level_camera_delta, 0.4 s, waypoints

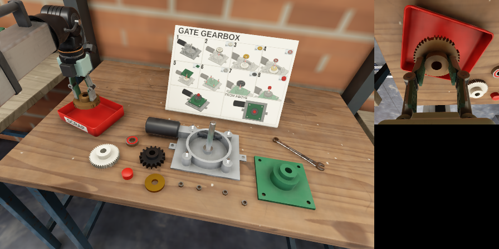R -310 420 578, 0 100 0, 99 0 -16, 39. Base. Camera 512, 4 68 74, 100 -6 0

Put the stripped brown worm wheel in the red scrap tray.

R500520500500500500490 B500500500
